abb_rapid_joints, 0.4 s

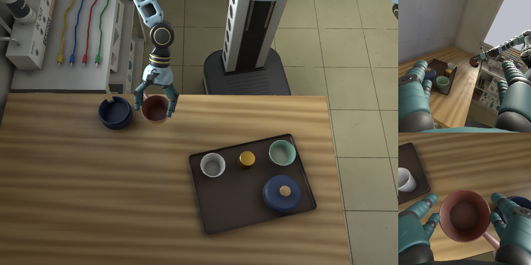R joints 23 125 -60 139 -159 33 13, 381 -468 139, 63 -26 -73, -39 -92 0, 82, tips 19 -49 131, 19 49 131, -19 51 131, -19 -51 131. L joints 28 37 3 97 -60 86 -124, 483 192 348, 10 -99 -7, -93 -12 34, 112, tips 19 66 131, 19 -66 131, -19 -66 131, -19 66 131. Torso joints 635. Base. Camera 810 -411 1030, -34 6 -94, 17 99 1
T_ROB_R: MoveAbsJ [22.8,124.5,-59.8,139.1,-158.9,32.9,13.4], vmax, fine, tool0;
T_ROB_R: g_MoveTo 82.0;
T_ROB_R: Set_thumb [18.6,-49.2,131.1];
T_ROB_R: Set_index [18.6,49.0,131.4];
T_ROB_R: Set_middle [-18.6,50.5,131.1];
T_ROB_R: Set_ring [-18.6,-50.5,130.7];
T_ROB_L: MoveAbsJ [28.3,36.9,3.3,97.0,-59.7,86.0,-123.6], vmax, fine, tool0;
T_ROB_L: g_MoveTo 111.7;
T_ROB_L: Set_thumb [18.6,66.1,131.0];
T_ROB_L: Set_index [18.6,-66.1,131.0];
T_ROB_L: Set_middle [-18.6,-66.1,131.0];
T_ROB_L: Set_ring [-18.6,66.1,131.0];
Set_torso [634.9];
Set_base [0.0,0.0,0.0];

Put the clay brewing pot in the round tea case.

T_ROB_R: MoveAbsJ [37.6,127.3,-79.3,126.3,-154.1,21.5,2.6], vmax, fine, tool0;
T_ROB_R: g_MoveTo 82.3;
T_ROB_R: Set_thumb [18.6,-49.0,131.0];
T_ROB_R: Set_index [18.6,49.3,131.4];
T_ROB_R: Set_middle [-18.6,36.6,132.0];
T_ROB_R: Set_ring [-18.6,-36.6,131.8];
T_ROB_L: MoveAbsJ [28.5,36.9,3.2,96.9,-59.8,86.0,-123.5], vmax, fine, tool0;
Set_base [-0.1,0.0,0.0];
